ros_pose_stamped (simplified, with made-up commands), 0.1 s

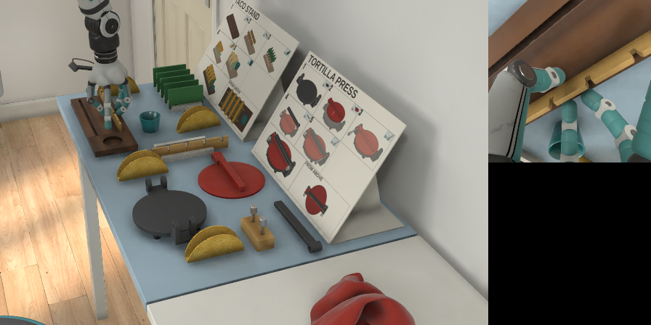R 522 48 44, 3 1 -100, 94 -34 3, 26, tips 0 -21 147, 112 -36 130, 12 17 146, -13 17 146, -112 -36 130. Base. Camera -405 -1448 921, 59 62 -51, 73 -68 3
pose: {position: {x: 0.5224, y: 0.0477, z: 0.0442}, orientation: {x: 0.818, y: 0.574, z: 0.015, w: 0.007}}
gripper: {position: 0.0263}
thumb: {thumb_x: 0.0000, thumb_y: -0.0215, thumb_z: 0.1466}
index: {index_x: 0.1116, index_y: -0.0360, index_z: 0.1301}
middle: {middle_x: 0.0121, middle_y: 0.0171, middle_z: 0.1464}
ring: {ring_x: -0.0126, ring_y: 0.0169, ring_z: 0.1463}
little: {little_x: -0.1120, little_y: -0.0363, little_z: 0.1298}
base: {forward: 0.0000, left: 0.0000, turn_left: 0.000}

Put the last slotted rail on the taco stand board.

pose: {position: {x: 0.5222, y: 0.0479, z: 0.0468}, orientation: {x: 0.818, y: 0.574, z: 0.015, w: 0.007}}
gripper: {position: 0.0271}
thumb: {thumb_x: 0.0000, thumb_y: -0.0224, thumb_z: 0.1466}
index: {index_x: 0.1130, index_y: -0.0365, index_z: 0.1296}
middle: {middle_x: 0.0132, middle_y: 0.0181, middle_z: 0.1464}
ring: {ring_x: -0.0131, ring_y: 0.0180, ring_z: 0.1463}
little: {little_x: -0.1117, little_y: -0.0366, little_z: 0.1298}
base: {forward: 0.0000, left: -0.0001, turn_left: 0.000}
